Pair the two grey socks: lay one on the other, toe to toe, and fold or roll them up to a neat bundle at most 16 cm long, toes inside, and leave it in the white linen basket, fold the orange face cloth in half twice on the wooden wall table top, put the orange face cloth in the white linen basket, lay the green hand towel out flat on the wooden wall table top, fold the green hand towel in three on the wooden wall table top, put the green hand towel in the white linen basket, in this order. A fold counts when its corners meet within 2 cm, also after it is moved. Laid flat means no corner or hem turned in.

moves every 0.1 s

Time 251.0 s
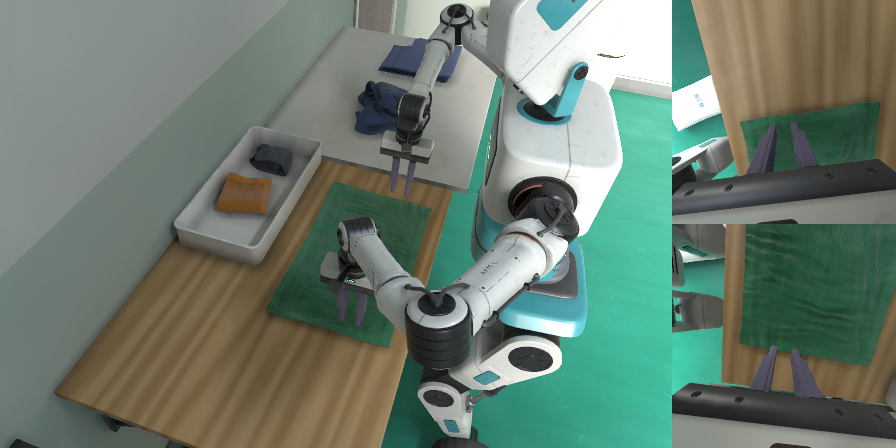C545 R551739525500600500405500533026e583647587 L514739417500600500405500532026e537648350

R500500498500501500500 L499500501500499500500
R498500489500506500500 L496500507500494500500
R496501477500513500504 L492500514500487500504
R495501465500520500500 L487501522500480500500
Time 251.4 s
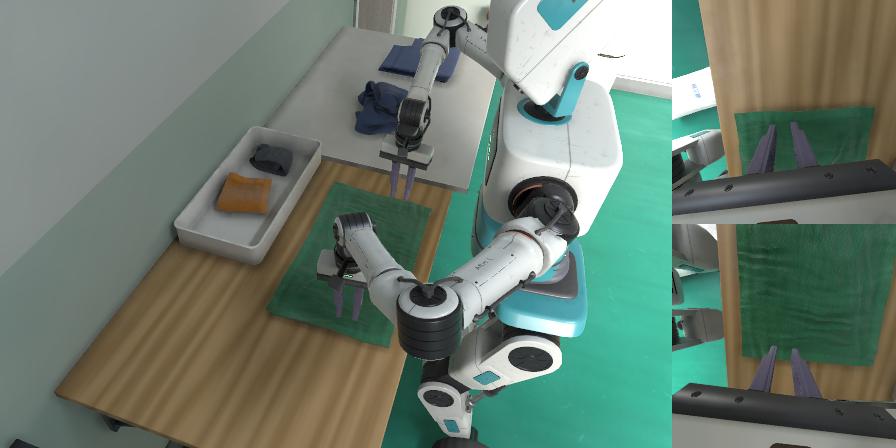C545 R550739517500600500411500546026e579647584 L511739421500600500402500519026e534647353

R493501455500526500506 L485501527500475500507
R492501450500529500500e459502462 L483501530500472500500
R492501449500529500503 L482501531500471500500e480497532
R492500449499529501500 L482501531500470501500e482497532
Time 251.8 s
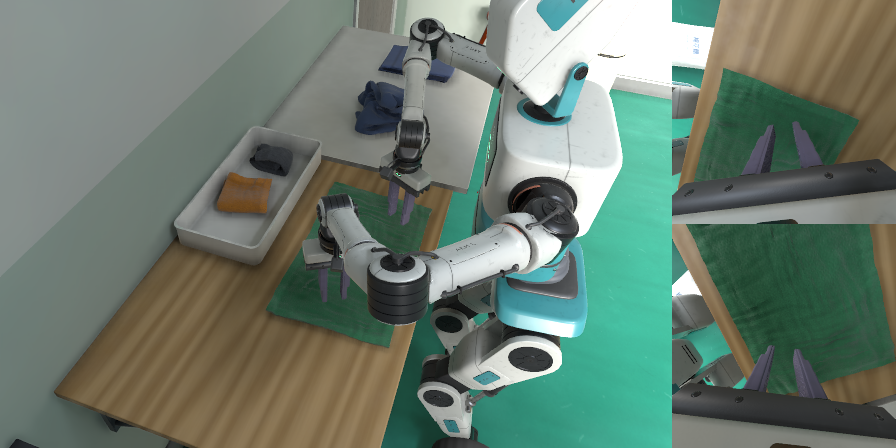C545 R547740495501600501438500579035e561648567 L503740434501600499403501476033e525646366

R493501449499530501503 L482501531501470501505e485499530
R493501448499530500500 L483501531501471501500
R492501448499530500503 L483501530500471500503
R491500449500530501500 L482500531500471500500
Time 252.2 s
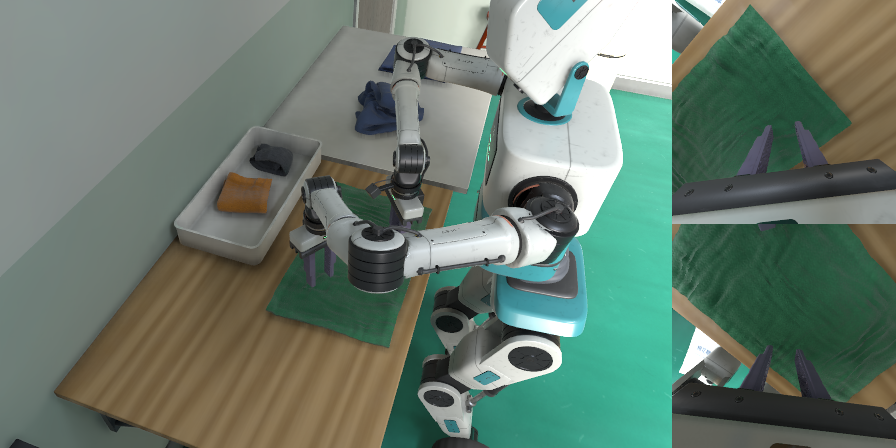C545 R544740472501600501480500598041e550652547 L495740448501600499424500435041e518647380

R492501449500529501500 L482500531500471501503
R493501450499529501500 L483501530501471501500
R493501453499528501504 L483501529501472501500
R494500461499522500500 L487501524500478501500
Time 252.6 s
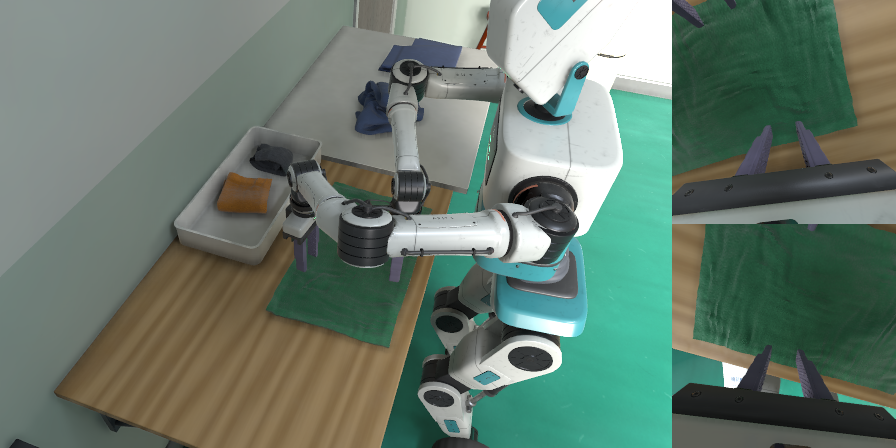C545 R541740451500600501522499598045e546655526 L488740461501600500457500410044e515649394

R495500472499516500500 L491500517500484501500
R498500486499509501500 L495500509
R500500495 L498500503501498500500
hold
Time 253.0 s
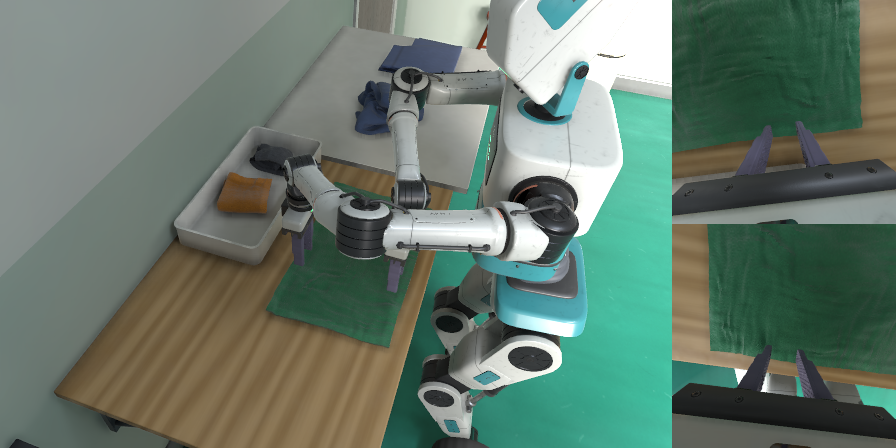C545 R541740445500600500533500594045e546656518 L486740464500600500467500405044e514650399

R499500501500500500500 L500500499500500500500
hold
R500501500 L500501500
R500507500 L500507500
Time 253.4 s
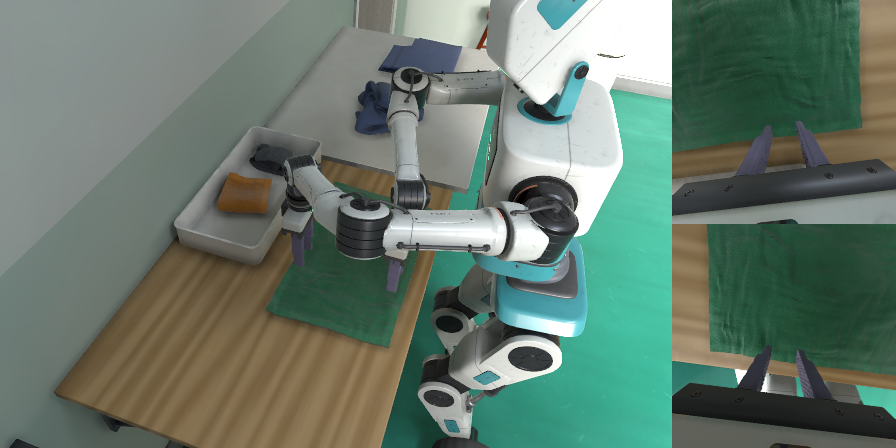C545 R540741445500600500533500594045e546656518 L486741464500600500467500405044e514650399

R500514500 L500513500
R501517500 L500517501
R501518500 L500518501
R501518501 L501518500
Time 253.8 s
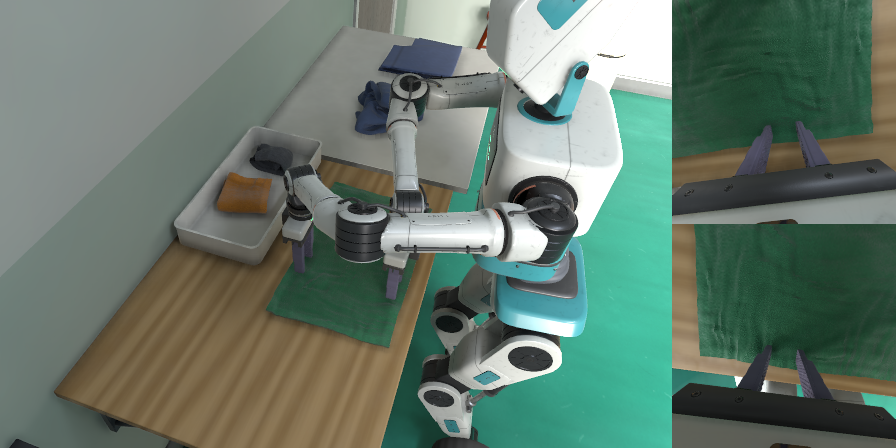C545 R541748445500600500533500594045e546660518 L486748465500600500467500405044e514653400

R500515500500500500492 L500515500500500501493
R501509501 L500509501
R501505503500500500490 L501506502500500500490
R502505504 L502506504500500499490
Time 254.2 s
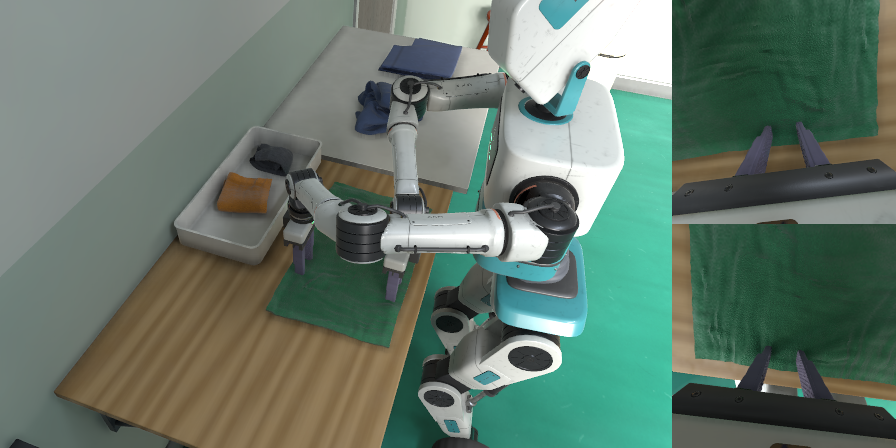C545 R541750446500600500533500594041e546661518 L486750465500600500467500405036e514655401

R502506506 L502507505500500499490
R502505506500500500490 L502506504500500500490
R502505507501500499490 L503506505500500500490
R503505509501500499490 L503506506500500499490e499500507
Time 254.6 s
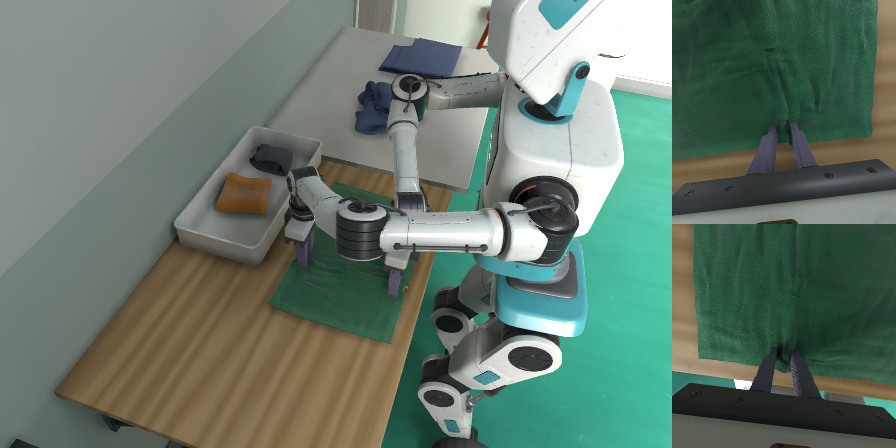C545 R542750447500600500533500594018e546661519 L487750467499600500468500405016e514655402

R504506512501500499490 L505507509500500499490
R503505509500500499492 L504506507500500499493
R501505506501500499492 L503506504500500499493
hold
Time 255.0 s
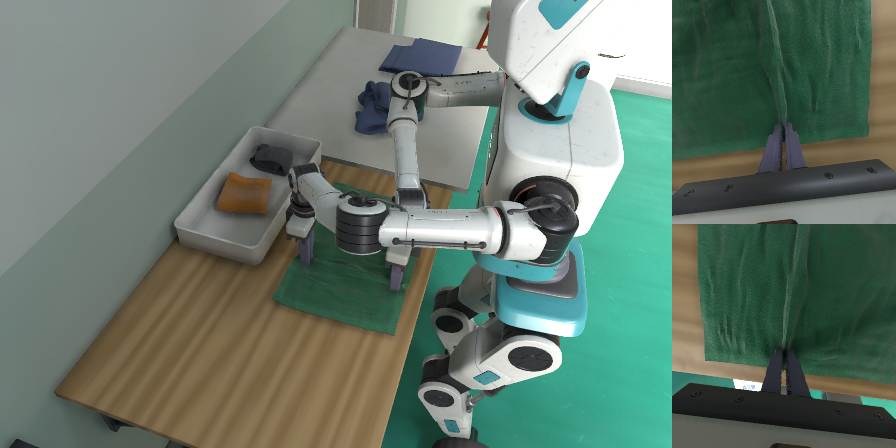C545 R542750450500600499533501594008e546661522 L487750469500600500468499405007e513655405

R500505502501500500500
hold
hold
R502495508 L503496505502500499500
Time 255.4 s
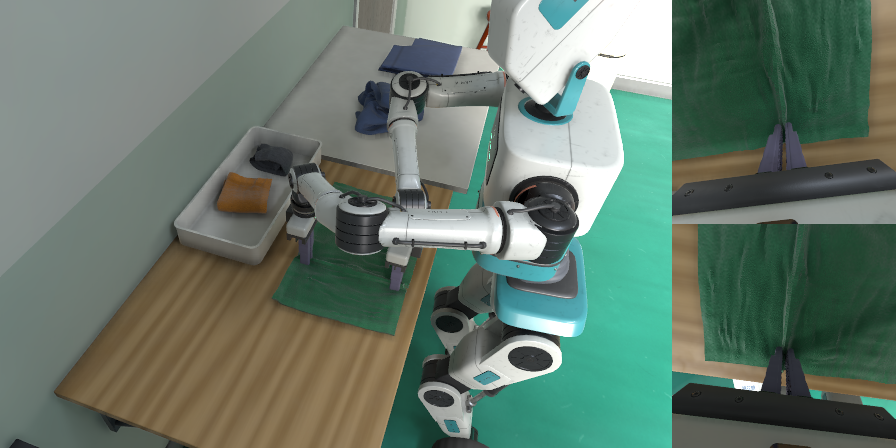C545 R543750450500600500533500594007e546661522 L487750470500600500468500405006e513655405

R504483514 L505484511503500499500
R506471518 L507471518503500499500
R509464521 L508463523504500499500
R510464526 L510464527505500498500
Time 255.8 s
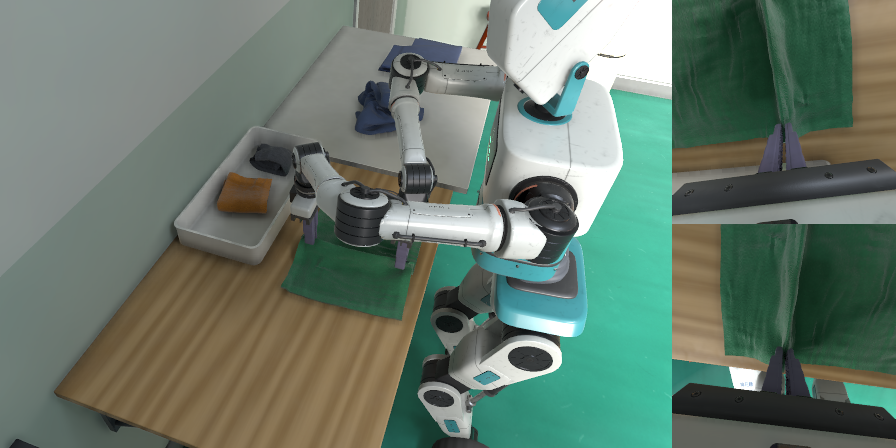C545 R546737459499600500533500594007e546654530 L490737478501600506468506405006e514650406

R511468530 L511468530504500498500
R512472533 L512472533504500499500
R513476535 L513475536504500499500
R514482538 L514481539504500498500
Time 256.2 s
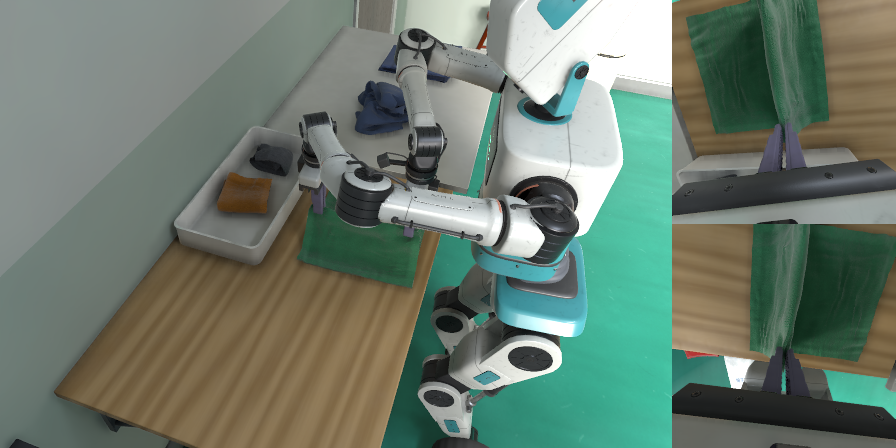C545 R551725474499600500533501594007e550645546 L496725493503599512468512406006e514645413

R515487540e519488539 L514486541505500498500
R515493541e522492540 L515493542505500499500
R515499542e525498540 L515499543505500499500
R515506542e527503539 L515505543505500499500
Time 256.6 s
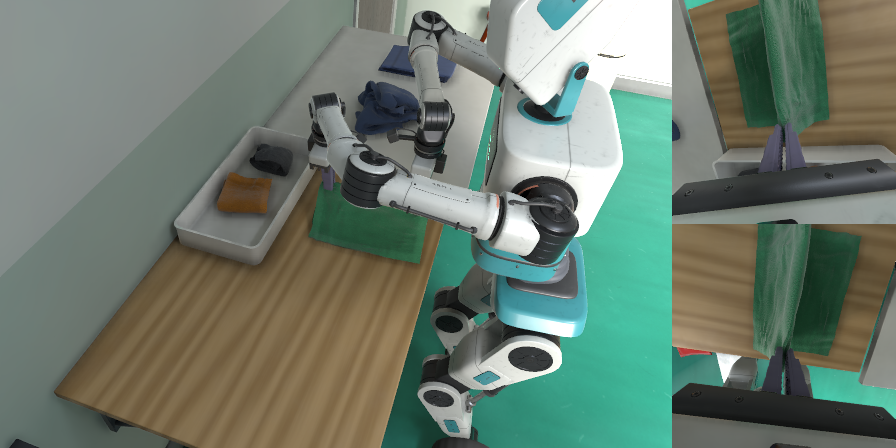C545 R557723492499600499533501594007e560642564 L502723512505598519468519407006e517646426

R515512541e529507537 L515511541505500499500
R515519538e529511533 L514517539505500499500
R514523535 L513523536505500499500
R511525529 L510525530505500499500
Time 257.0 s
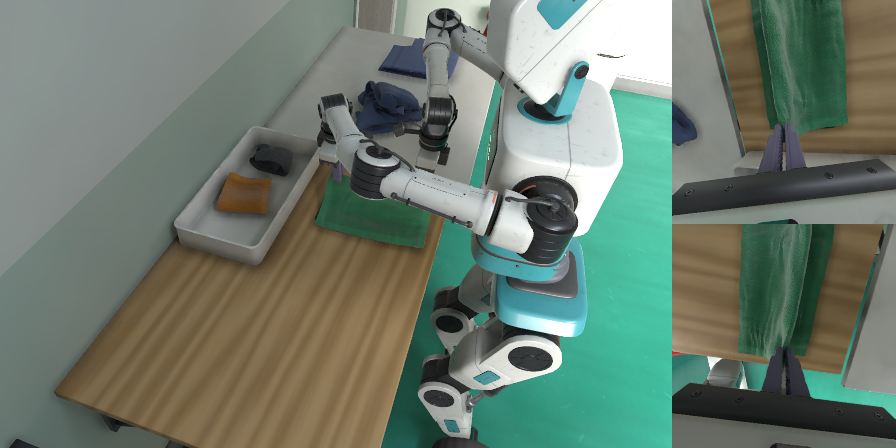C545 R563732509500600500533500594007e573647580 L508731529508597525469526409006e521653439

R509526524 L508526524504500499500
R507525519 L506525519504500500500
R506523515 L505524516504500500500
R505522513 L504522513503500500500
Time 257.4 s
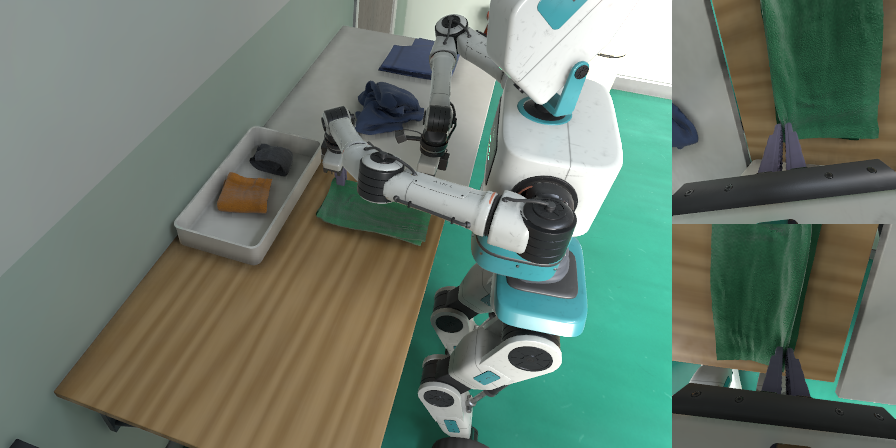C545 R566742517500600500533500594007e582654587 L511742537509595530469531410006e525662446

R504519511 L504519511502500500500
R502511506 L502511506502500500500
hold
L499500500
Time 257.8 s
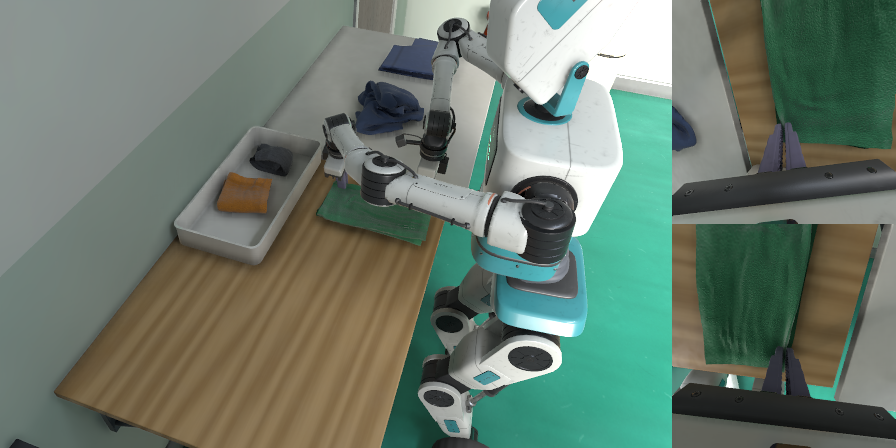C545 R567746519500600500533500594007e584657589 L511746539509594532469533411006e527665448

hold
hold
R500501500500500500510 L500500500500500500511
hold
hold
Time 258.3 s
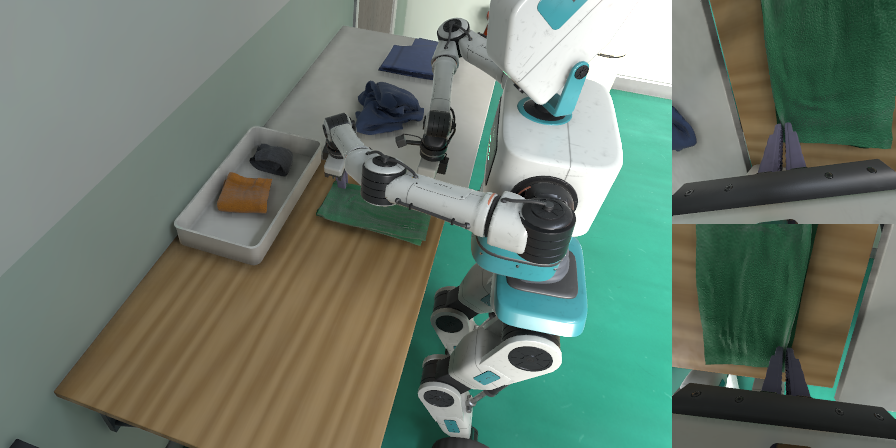C545 R566747519500600500533500594007e584657589 L511746539509594532469533411013e527665448

hold
hold
hold
hold
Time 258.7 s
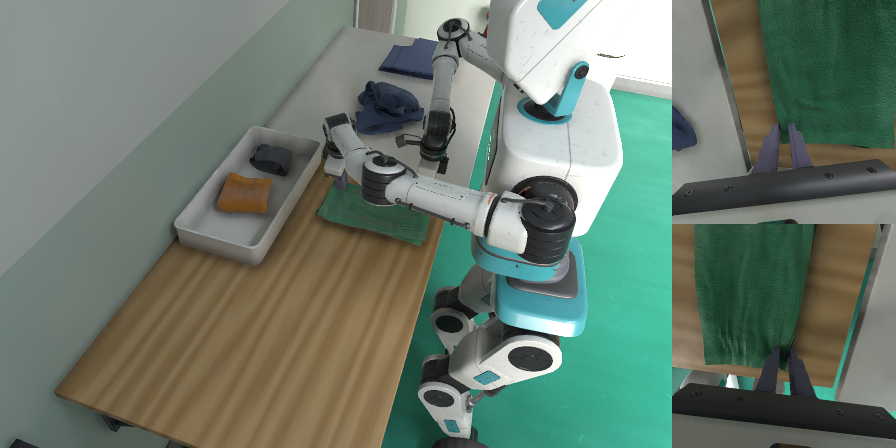C545 R567747519500600500533500594017e584657589 L511746540508594532469533411017e527665448

hold
R500500501500500500511 L501500501500500500510
R502500506 L503499507503500499500
R504500511500500500510e513496507 L505497513506500498520
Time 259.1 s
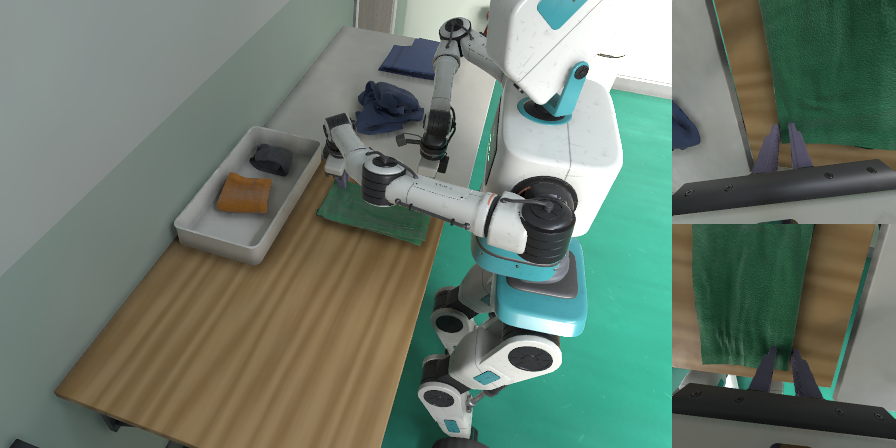C545 R567747521500600500533500594036e586657589 L512745542509593535469536412017e527666448

R505499514e516494508 L505495515507500498500
R505496513500500499500 L505493515507500498519
R504488509500500497500 L504485511505500498500
R500479504500500496504 L502477504502500499503
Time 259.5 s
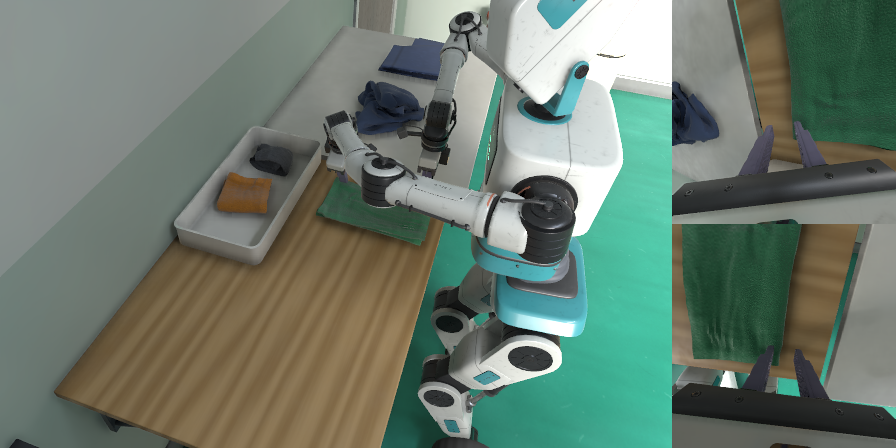C545 R569743526503600500533499594042e593654593 L514740547512590543470544415042e527666448

R496473492501500498500 L497473490497500501500
R490473478502500500510 L493475476493500502510
R484483465503500501500 L489486462489500503500
R480493457504500501509e439491457 L486497452487500503509
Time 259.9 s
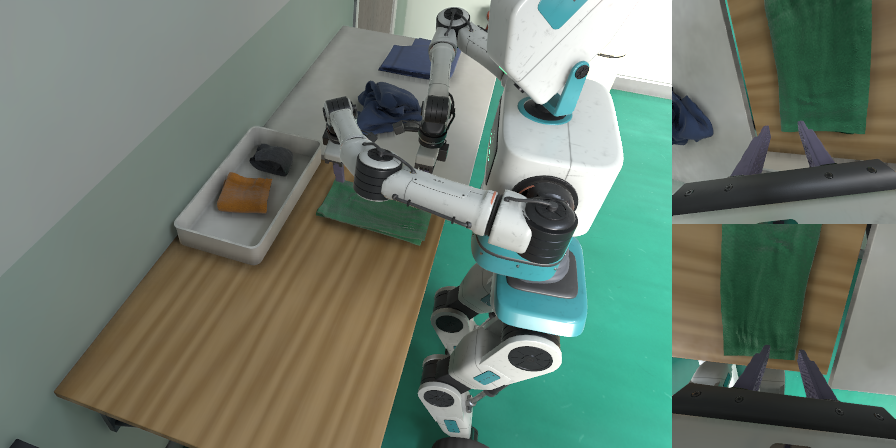C545 R564734514503600503533496594060e581648586 L511732535508595531469532411060e523657442

R479498454505500500500e440493450 L485502448486500503500
R479498455504500499506e451497449 L486502450486500503506
R484499462503500499500 L489502459488501503500e495488489
R489499473502499500500 L493501470491500502500e497490491
